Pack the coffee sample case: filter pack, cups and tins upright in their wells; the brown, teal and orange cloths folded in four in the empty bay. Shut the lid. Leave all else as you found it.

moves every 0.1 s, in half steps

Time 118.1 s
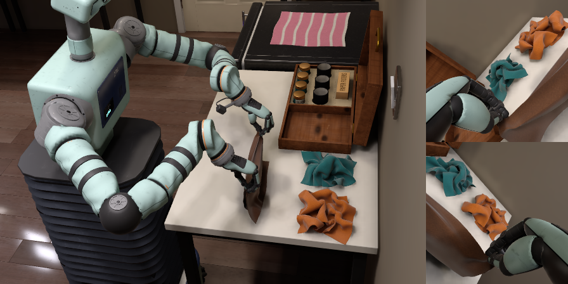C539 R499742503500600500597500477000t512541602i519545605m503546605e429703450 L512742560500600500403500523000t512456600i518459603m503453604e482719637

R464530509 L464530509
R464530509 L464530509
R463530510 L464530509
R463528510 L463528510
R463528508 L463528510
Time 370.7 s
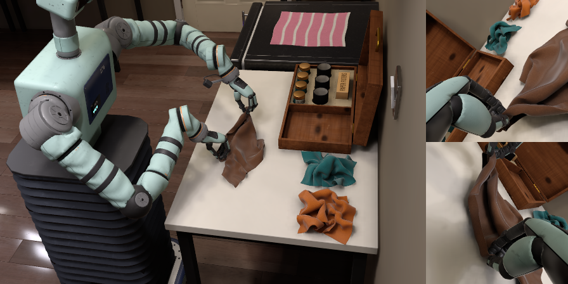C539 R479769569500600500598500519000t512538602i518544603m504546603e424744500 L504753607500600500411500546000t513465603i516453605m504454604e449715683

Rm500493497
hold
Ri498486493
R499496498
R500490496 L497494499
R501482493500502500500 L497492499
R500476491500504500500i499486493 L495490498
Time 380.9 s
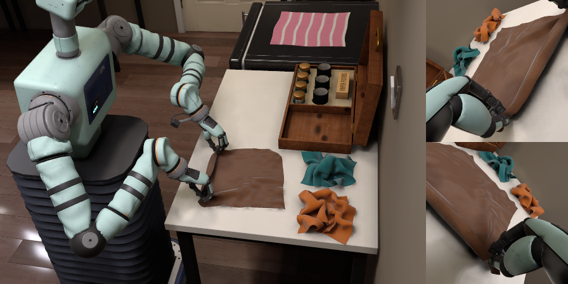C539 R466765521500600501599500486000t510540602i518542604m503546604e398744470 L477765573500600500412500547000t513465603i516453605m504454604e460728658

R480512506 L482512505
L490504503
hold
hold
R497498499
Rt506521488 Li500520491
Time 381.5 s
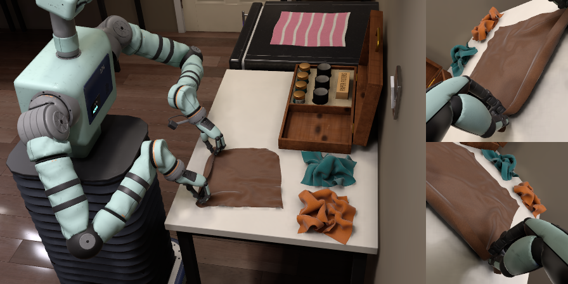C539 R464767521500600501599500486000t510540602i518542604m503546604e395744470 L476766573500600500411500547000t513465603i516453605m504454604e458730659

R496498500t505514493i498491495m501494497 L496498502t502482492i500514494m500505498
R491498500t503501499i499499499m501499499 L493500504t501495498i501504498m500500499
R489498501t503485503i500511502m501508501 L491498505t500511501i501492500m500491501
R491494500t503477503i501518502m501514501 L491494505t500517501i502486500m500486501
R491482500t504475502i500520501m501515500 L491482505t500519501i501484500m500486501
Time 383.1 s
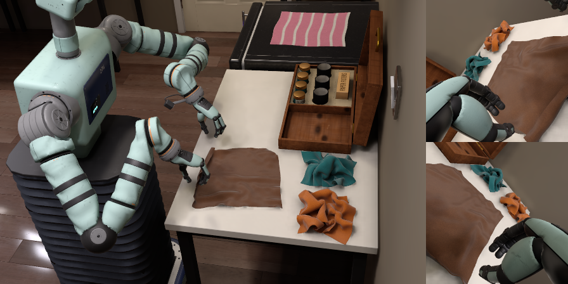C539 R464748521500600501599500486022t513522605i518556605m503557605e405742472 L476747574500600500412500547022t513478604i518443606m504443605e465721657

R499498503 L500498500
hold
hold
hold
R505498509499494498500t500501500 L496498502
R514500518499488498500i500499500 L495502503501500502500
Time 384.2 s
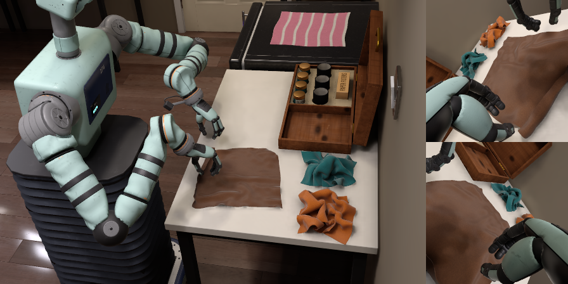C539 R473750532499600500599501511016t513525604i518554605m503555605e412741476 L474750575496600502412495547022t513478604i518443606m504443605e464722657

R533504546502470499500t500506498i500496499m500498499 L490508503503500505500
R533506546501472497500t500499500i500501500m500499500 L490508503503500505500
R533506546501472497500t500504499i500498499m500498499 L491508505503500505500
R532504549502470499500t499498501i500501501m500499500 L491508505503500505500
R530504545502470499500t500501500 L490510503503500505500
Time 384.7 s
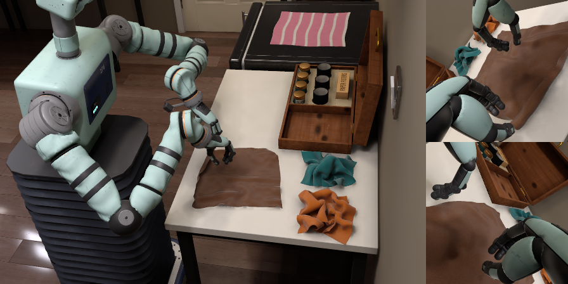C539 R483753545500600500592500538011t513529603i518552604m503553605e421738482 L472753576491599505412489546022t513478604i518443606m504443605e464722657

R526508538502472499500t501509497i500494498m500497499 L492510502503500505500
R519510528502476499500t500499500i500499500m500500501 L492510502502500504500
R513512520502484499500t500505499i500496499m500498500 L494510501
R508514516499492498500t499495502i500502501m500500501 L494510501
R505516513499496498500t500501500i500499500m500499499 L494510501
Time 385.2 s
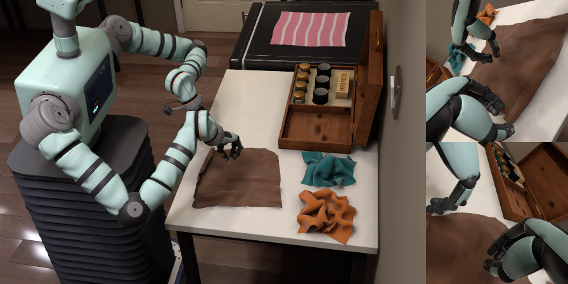C539 R489756553500600500584500555006t513532603i518549604m503551605e425737487 L470757576488599506412486546022t513478604i518443606m504443605e463724658

R504518512502496499500t501508497i500495498m500496498 L495512503
R502520508500496500500t500497501i500501501m500499500 L496514502
R501520506500496500500m500501501 L497516499
R501520506502496499500 L497516499
R501520506500496500500 L497516499
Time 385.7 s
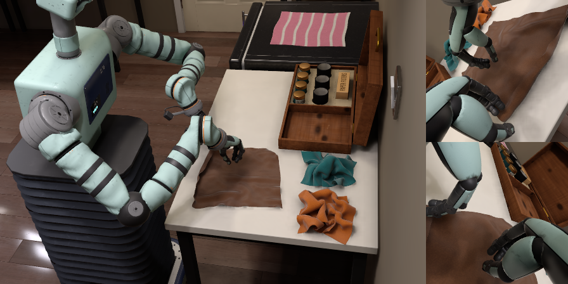C539 R490763555500600500581500558009t513529604i518550605m503551605e424739489 L470762577488599506412486546022t513478604i518443606m504443605e460727659

R501520506500496500500 L497514499
R499518507500496500500 L498514501
R498512505 L498510501
R499506503 L497506499
R500502500 L497502499
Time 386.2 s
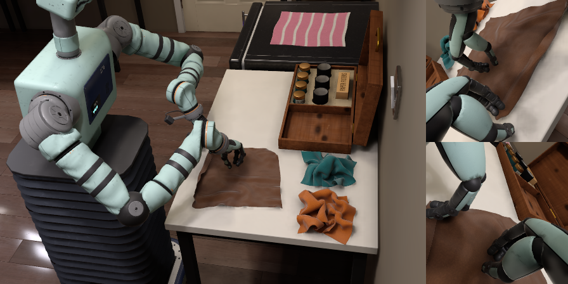C539 R490768557499600500580500560011t513528604i518550605m503551605e424740490 L470766577488599506412486546022t513478604i518443606m504443605e459729659

hold
hold
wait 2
R497500499
R497502499
R497502499
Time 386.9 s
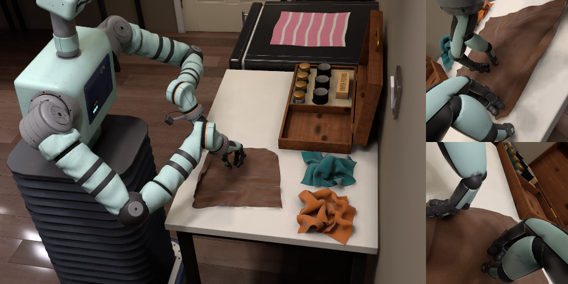C539 R490768557500600500580500560011t513528604i518550605m503551605e423741490 L470766577488599506412486546022t513478604i518443606m504443605e459729659

R498502501
R498504501500498500500
R497506499i500501500
R497506499500500500500
Rt500501500
hold
R497508499
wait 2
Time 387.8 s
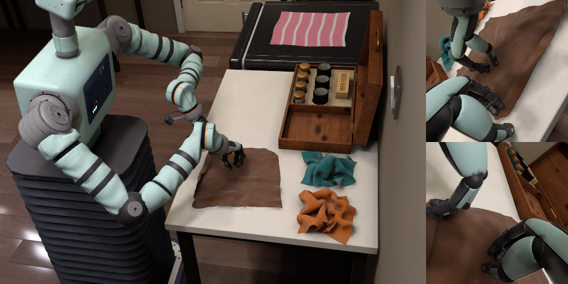C539 R490769557500600500580500560011t512528604i517551605m503551605e423741490 L470766577488599506412486546022t513478604i518443606m504443605e459729659

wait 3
Rt501500500
Ri501501501m500499501 L500500500
hold
L498498501
Ri500502500
R497508499m500501500 L496498502
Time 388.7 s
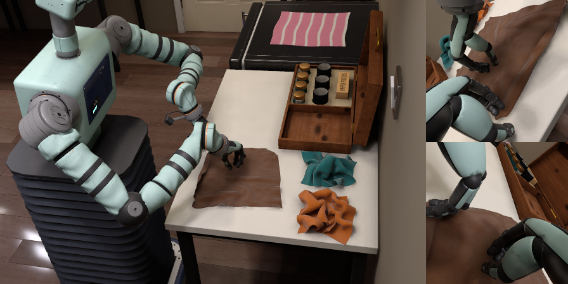C539 R491769557500600500580500560010t513527604i518550605m503550605e423741490 L470766577488599506412486546022t513478604i518443606m504443605e458729659

Ri500503500 L491498505
L488498506
Rm500501501 L487498509
Ri500502501m500501501 L487498509
Rt501500501 L488498508
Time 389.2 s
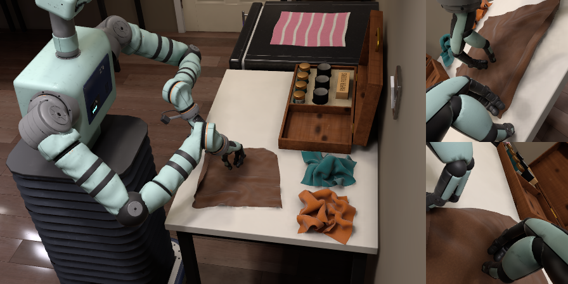C539 R490769557500600500580500561010t513528604i518551605m503550605e423741490 L466766579488599506412487546022t513478604i518443606m504443605e457730661

Rm500502501 L488498508
L487496509
L487498509
L488498508
L488498508
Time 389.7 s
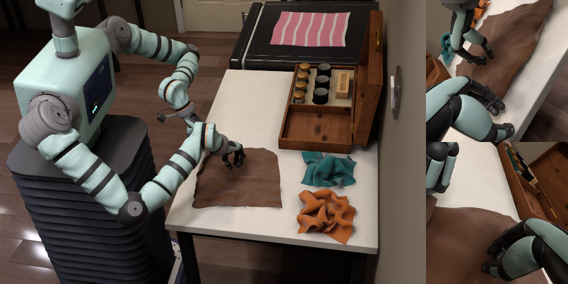C539 R490768557500600500580500561010t513528605i518551605m503551605e424741490 L463766581488599506412487546022t513478604i518443606m504443605e456730663

L488498508
L488498508
Rt501499500 L487498509
L487498509
L488498508
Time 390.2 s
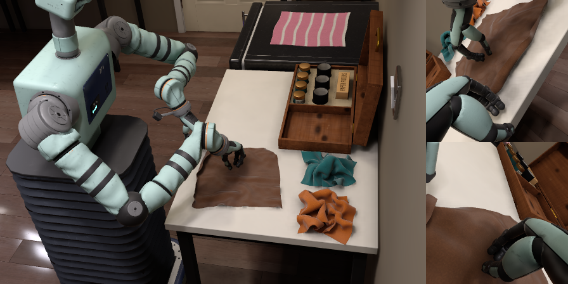C539 R490768557500600500580500561010t513528605i518551605m503551605e424741490 L460766584488599506412487546022t513478604i518443606m504443605e454730665

Rt501499500 L490498507
hold
hold
hold
Rm500502501 L499492498
L499486498
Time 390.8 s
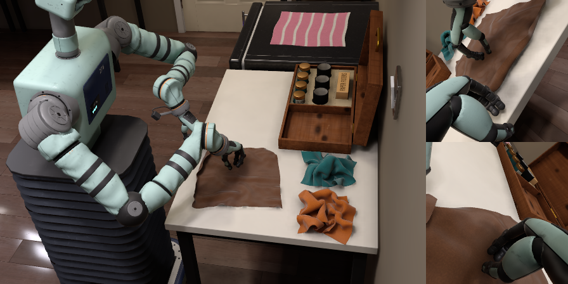C539 R490769557500600500580500561010t513528604i518551605m504551605e423741490 L459766585488599506412487546022t513478604i518443606m504443605e454730666

L500480500
L500476500501500502500
L504472498500500500500
L510470497498500496500
L519470497496500493500
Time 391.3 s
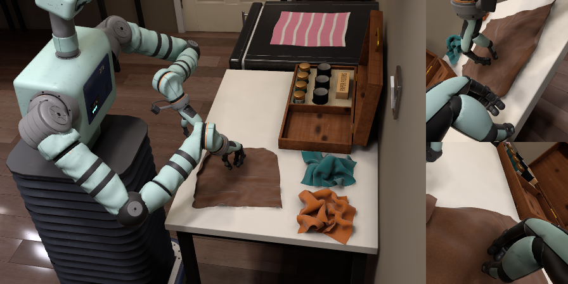C539 R490769557500600500580500561010t513528604i518551605m504551605e423741490 L460759584489599506412487546022t513478604i518443606m504443605e457727665

Rm500503501 L527468495495500489500
L529468494495500489500
L527470495495500489500
L521476496495500491500
L513484498497500495500
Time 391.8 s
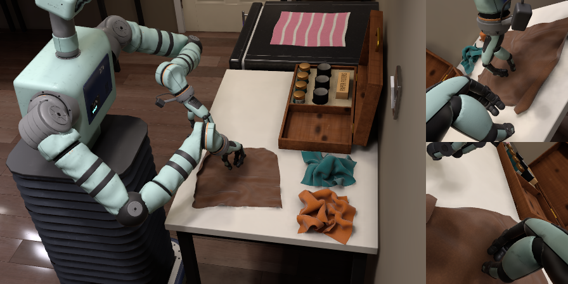C539 R490769557500600500580500561011t513528604i518551605m504551605e423741490 L468752583498600501412498547022t513478604i518443606m504443605e459723666

L506492499498500496500
hold
Ri499502501
Rm499502501
L499500498
Ri500502501 L498506492502500504500
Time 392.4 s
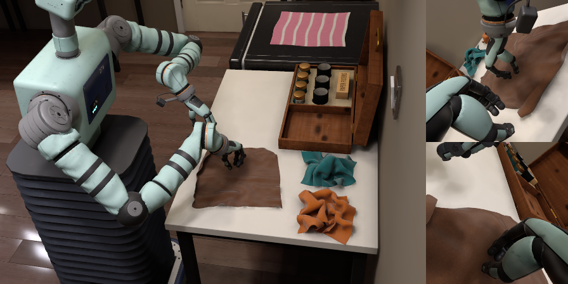C539 R490768557500600500580500561011t513528604i517550606m503551605e423741490 L469751583500600500411500547022t513478604i518443606m504443605e459723666

L499514485504500507500
L501526475508500512500
Ri501503500m500501501 L500534469510500515500
Rm501501501 L501532475506500512500
L500528487502500508500
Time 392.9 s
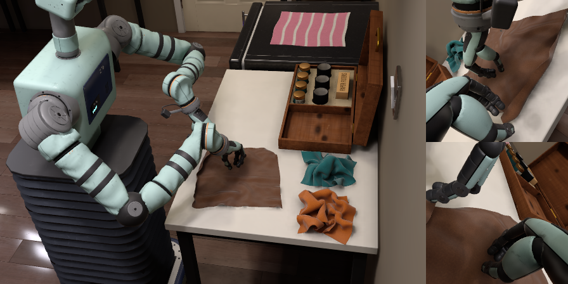C539 R491769557500600500580500561011t513528604i518551605m503551605e423741490 L468760576488599507412486546022t513478604i518443606m504443605e461726658

L497524495
L497520499
L499518498
L500518500
L498514501
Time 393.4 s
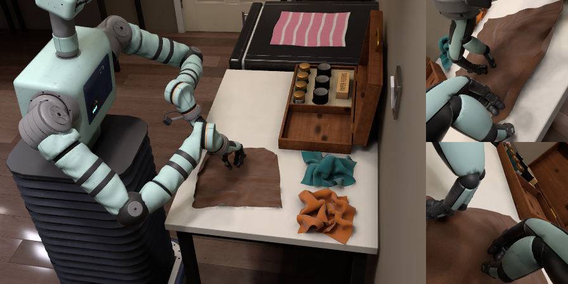C539 R491769557500600500580500560011t513528604i518551605m504551605e423741490 L468766576487599507412486546022t513478604i518443606m504443605e459730658

L498508501
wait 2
L499498498
Rt500500501
Rm499501501
Rt499500500 Li500501499
L500500500
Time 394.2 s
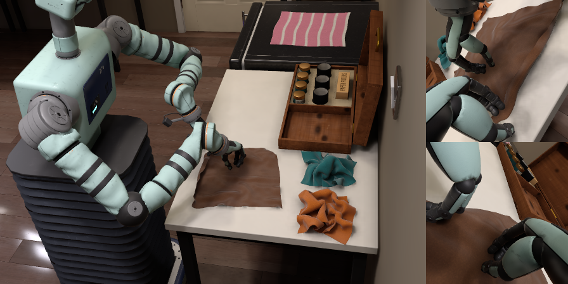C539 R490768557500600500580500561011t513528605i518552605m503551606e424741490 L468767576488599506412486546022t513478604i518443605m504443605e458730658

Ri500500501m500501500
Rt500499500
L498500501
hold
Ri500501500m500499500 Li500500501
hold
L497500499i500500501m499500500
R497510499t500501500i499500500
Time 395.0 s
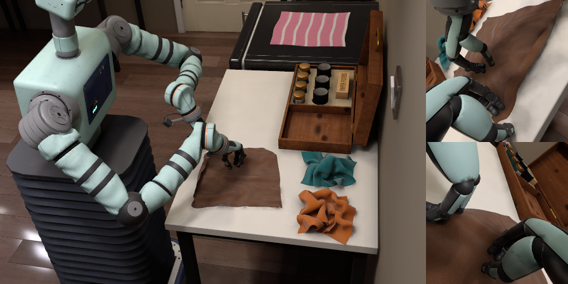C539 R491768557500600501580500560011t513527605i518551606m503551605e423741490 L468767576488599506412486546022t513478604i518444606m503443605e458731658

L500500500
hold
Ri501500500m501500500
Li501499499
hold
L498500501m501500500
L493500504i500499500
L490500507
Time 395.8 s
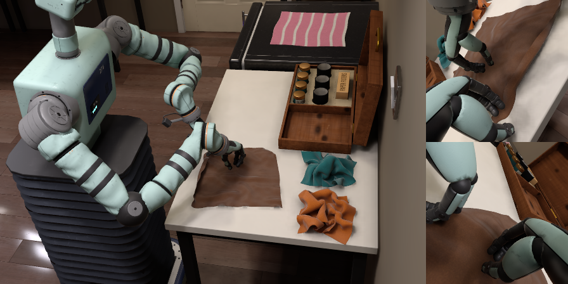C539 R490768557500600500580500560011t513528605i518551605m504551605e424741490 L468767576488599506412486546022t513478604i518443605m504444605e458731658

L490500507
Rm499501500 L490500507m500499501
L488500508501500502500
Rt500501499 L488500508
L489500510
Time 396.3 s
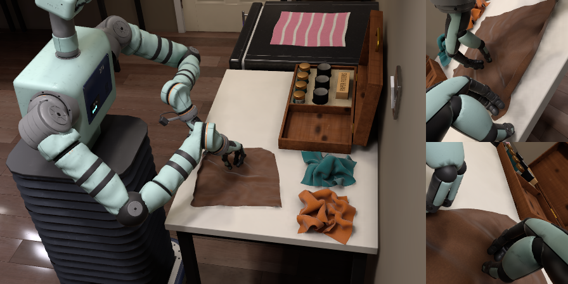C539 R490769557500600500580500560010t513528604i518551605m503551605e424741490 L465767578487599506412486546023t513478604i518442605m504443605e456731660

L489500510i499501500m499501500
Ri499500500 L488500508i499501501
Rt500499500 L488500508i499502501
Rt500503499i500497499m500499500 L488500508
Rt501507498i500495498m500498499 L488500508
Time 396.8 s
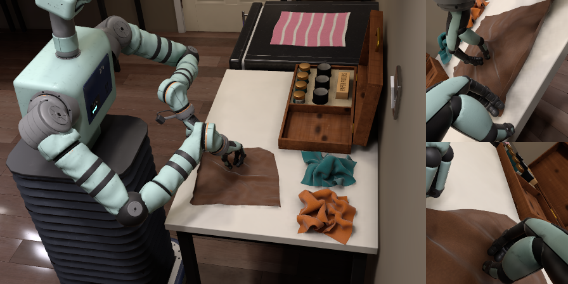C539 R490769557500600501580499561007t513529603i518549604m503550604e423741490 L462767581488599506412486546022t513478604i517441606m503444605e455731662

Rt501508498i500495498 L488500508i500504499
Ri500496499m500498500 L488498508i501502499
R496508497i500498500 L488498508i501500499
R496508497 L489498505
Rt500501500 L493498504i500499500
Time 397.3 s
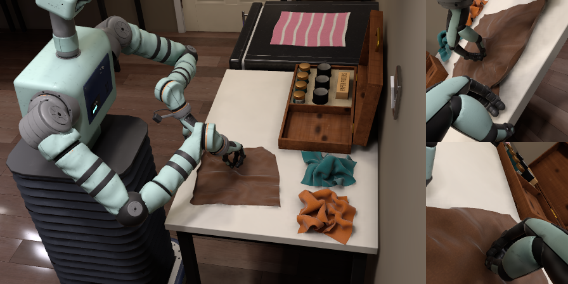C539 R491769557500600500580500560000t513535602i518545603m503547603e423741490 L459767583487599507413486546021t513478604i518444605m503444605e454731664

Rt500499501i500501501m500501501
Rt500497501
Ri500502501
Rt499496501
Rt499496501i500503501m500502501 L499492498
L501486497
Rt500496501 L501480497
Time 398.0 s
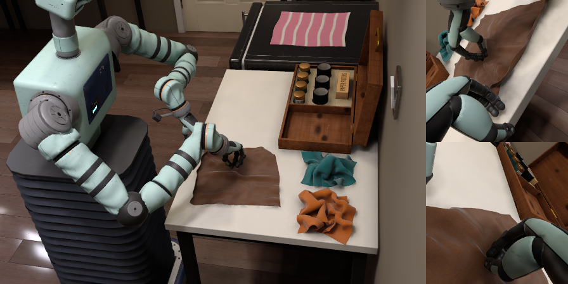C539 R491769557500600501580500560000t513533603i517545604m503548604e423741490 L460766583487599507412486546021t513478604i518444605m503444605e454731664

L502476499499500498500
Rt500496502 L506472499
L511470499498500496500
L520468499498500492500
L527466500496500488500
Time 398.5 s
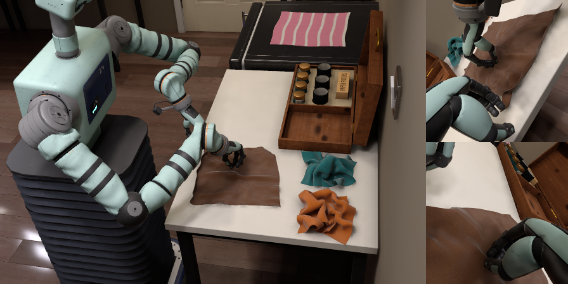C539 R490769557500600500580500560001t513534603i517546604m503548604e423741490 L463759583491599505412489546021t513478604i518444605m503444605e457727664

L529468499494500488500
L526472498494500488500
L521478498495500491500
L515484499497500495500
hold
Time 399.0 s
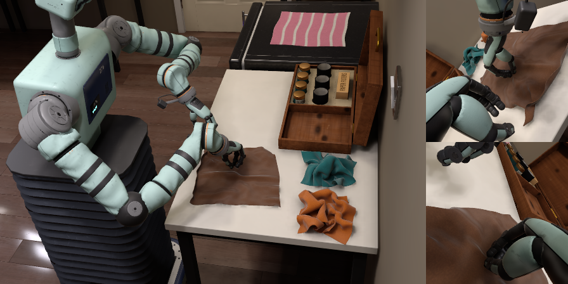C539 R490769557500600500580500561001t513534603i517546604m503548604e423741490 L470752582500600500412500547021t513478604i518444605m503444605e458724666

hold
hold
R499504498t500495501i500503501
R499496498t500494501i500505501m500503501 L498500496
R496482497t499492501i500507501m500505501 L499504494
R495470496 L499504494
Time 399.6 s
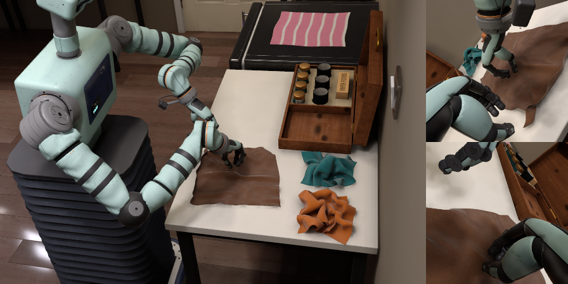C539 R490767557500600500580500560011t513527604i517551605m503552605e424740490 L470753582500600500412500547021t513478604i518444605m503444605e458724665

R490468489500504500500t500495501i500504501m500504501 L495504496
R482472482500510500500i500503500m500503500 L495504496
R473478469500518500500i500502500 L497502495500498500500
R466484456500524500500t500499500 L498502496
R461486450500528500500i500501500 L498502496500498500500
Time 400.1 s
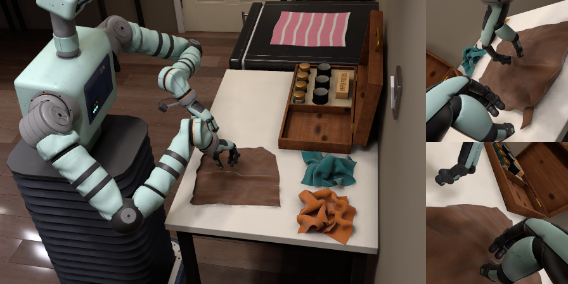C539 R484761549500600500588500547019t513524605i517555605m503555605e420740484 L470755581500600500411500546021t513478604i518444605m503444605e458726664

R458486449500528500500t500499500i500501500m500501500 L496502497500496500500
R459486451498528501500 L496502497
R459486451498528501500t500499500i500501500 L498502496499498498500
R461488450498528501500 L498504496499496498500
R462488452498528501500t500499500m500501500
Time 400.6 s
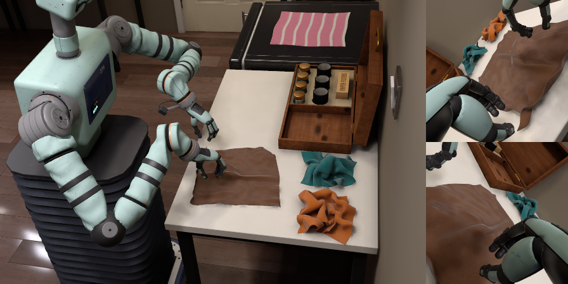C539 R473757535500600500598500522021t513523605i518556605m503556605e409743476 L470756580500600500410500543021t513478604i518444605m503444605e458728663

R467492461500524500500 L498502496500498500500
R472498467500520500500 L498504496500498500500t500501500i500499500
R474502471499516503500 L496504497500498500500
R475506473498514501500 L496502497500498500500m500499500
R476508474498514501500 L499504498500498500500
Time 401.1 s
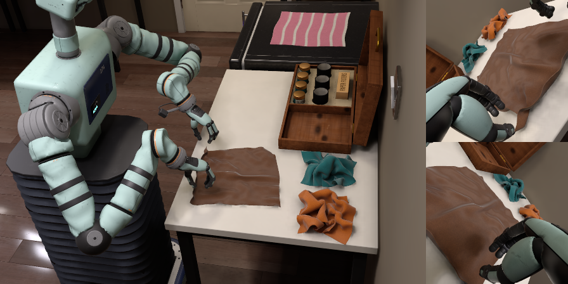C539 R466758526500600500600500505022t513522605i518556605m503557605e400745472 L470758579500600500409500541023t513479604i518443605m503443605e457729661

R477508473500516500500 L499504498500498500500
R478508475500514500500 L498504496500498500500
R477508478498512501500 L498504496502496499500
R483506484498510501500 L498502496
R490504489500508500500 L497500499
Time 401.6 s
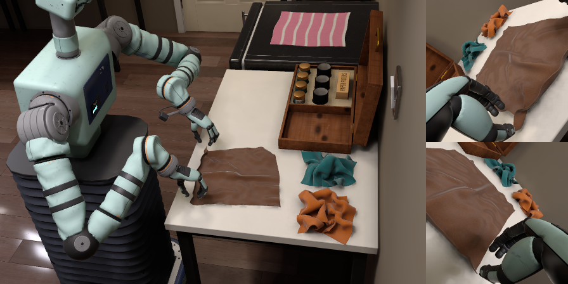C539 R461760520500600500600500494022t513522605i518556605m503557605e393746470 L470759578500600501408500539023t513479604i518443605m503443605e457730660

R493502495 L498500501
hold
hold
hold
R500498504500502500500 L499500498500498500500
R498500510500504500500t500501500 L499502498500496500500
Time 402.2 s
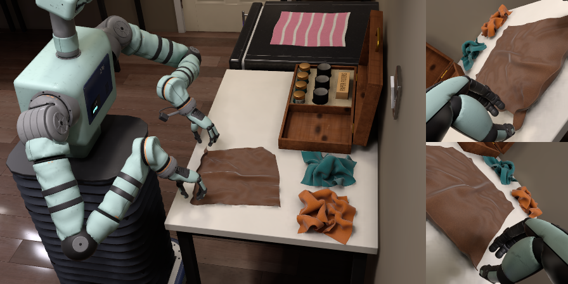C539 R460761520500600500600500491022t513522605i518556605m503557605e392747471 L470760578500600501408500538023t513479604i518443605m503443605e457731659

R497502515500506500500i500499500m500499500 L499508498500494500500
R497504520500508500500 L498512496500492500500
R498508519500508500500 L498514496499494498500
R499512516500506500500m500499500 L499518498499494498500
R497518508 L499520498
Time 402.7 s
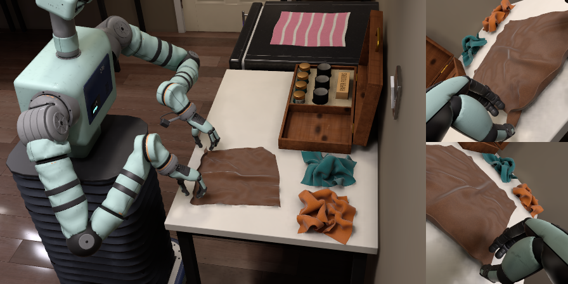C539 R460764524500600500599500485020t513523605i518555605m503556605e393750476 L470764577501600500405500533023t513479604i518443605m503443605e455734658

R496518502 L497518499
R498514501 L498512501
R498508501 L498508501
R498502501
hold
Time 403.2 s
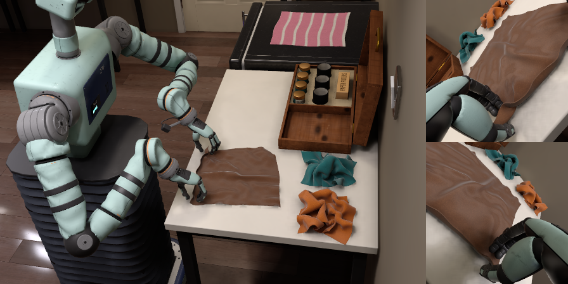C539 R460768525500600500599500485020t513523605i518555605m503555605e391750476 L470768577501600501405500532023t513479604i518443605m503443605e454735658

hold
hold
R498500501
L498500501
R498500501
R498500501
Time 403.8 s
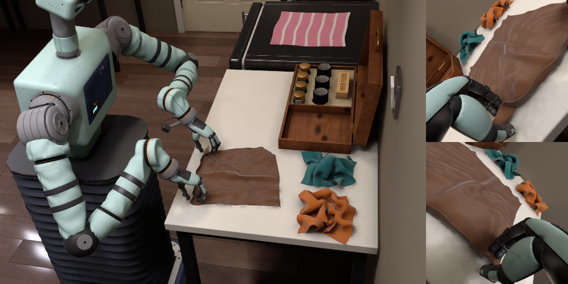C539 R460768525500600500599500485020t513523605i518555605m503555605e391750476 L470768577501600500405501532023t513479604i518443605m503443605e454735658

hold
R499500498
L497500499
R498500501
R498502501 Li500499501
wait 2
Rt500501499 L500500500t500499500i500501500m501501500
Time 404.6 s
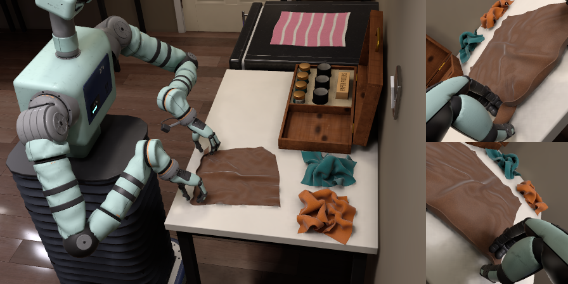C539 R460769525500600500599500485019t513523605i518555605m503555605e391750475 L470768577501600500405501532023t513479604i518443606m503443605e454735658

Rt501508498i500496499m500499500 Lt500493498i500506498m501503499
Rt501516496i500491498m500496499 Lt500498500i500503500m500502500
Rt502522492i500486496m500493498 Lt500496499i500504499
Rt499496501i500502501m500500501 Lt501489497i500508498m500503499
Rt500495502i500502501m500501501 Lt502480493i499514495m500507497
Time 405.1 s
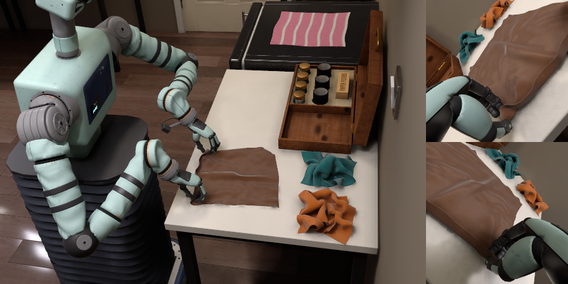C539 R460769525500600500599500485004t513534602i518549604m503551604e391750475 L470768577501600500405501532008t513470602i518450604m503447604e454735658

Rt500500501i500499500m500500501 Lt502484494i499511496
Rt501506498i500497499m500499500 Lt501492497i500506498m500504499
R498502501t500504499 Lt500497500i500504499m500500501
Rt499500500i500500501 L498498501t500500501i500502500
Rt500498501i500501501m500501501 L498500501t499502501i500502500m500499501
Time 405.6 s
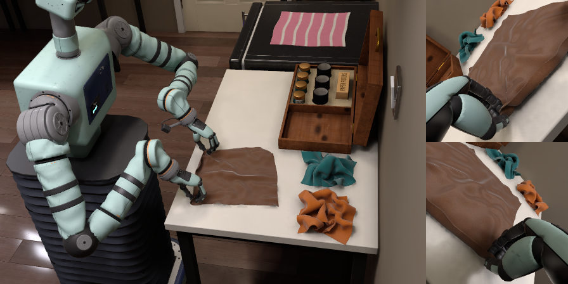C539 R460769525500600500599500485002t513534603i518548604m503550604e390750475 L470768577501600500405501532001t514465602i517452604m503451604e454735658

R498500501t500497501i500502501 Lt499503501i500501500m500499501
Rt500497501 Lt500504502i500500501
Lm500499501
R498500501t500503500i500499500m500500501 Lt500499500i500502500m500501500
Rt501510497i500495499m500498500 Lt501492497i500505498m500503499
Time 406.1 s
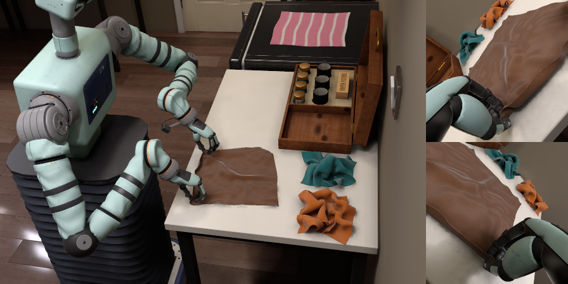C539 R460769525500600500599500485004t513533603i518548604m503550604e391750475 L470768577501600500405501532004t513468603i517454604m503450605e454735658

Rt502516494i499491497m500495499
Rt501513495 Lt500495498i500503499
Rt502519491i499487494m501493497 Lt501488496i500508497m500504499
Rt503522488i499484493m501492497 Lt502479490i499514494m501506497
Rt503523487i500483492 Lt503477488i499516492m501507497
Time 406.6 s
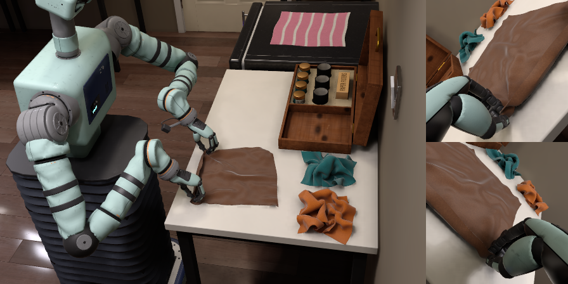C539 R460769525500600500599500485000t513538602i521545604m504545603e391750475 L470768577501600500405501532000t512466603i515454604m504454603e454735658

Lt503477488i500517492
Rm500495498
Ri499484492 Lt504477488i500518492m500506497
Rt505520489m500494497 Lt504476488m500507497
hold
Rt505521489 Li499518491
R498498501 Lt504475487i499519491m500507497
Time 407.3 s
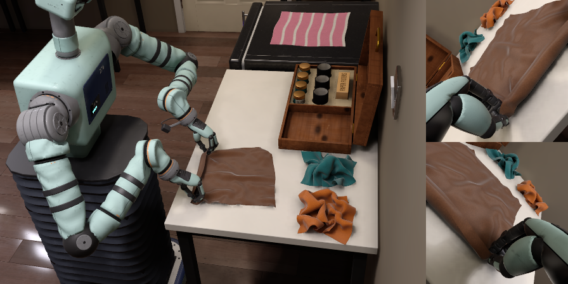C539 R460769525500600500599500485000t511540601i518545604m503545604e391750475 L470768577501600500405501532000t513465603i518454605m504455604e454735658

R498496501 L497498499
R500492500t505521488i498483492m501493497 L497494499
R500484500 L498486501m500508496
R498476501 L498476501
R498470501m500492496 L500470500
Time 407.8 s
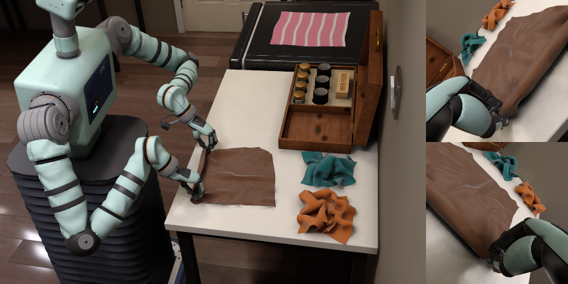C539 R460766524500600500599500485000t512540602i518544604m504545604e392750476 L470766577501600500405501532000t512465603i517454605m504456604e454735658

R502468499t505522488 L502468499
R508466498 L504466498
R516464496500496500500i498483491 L510462497i499520490
R524460494500492500500t505522487 L516460496501498502500
R529456492499492498500m502492496 L520458494501496502500e525476487
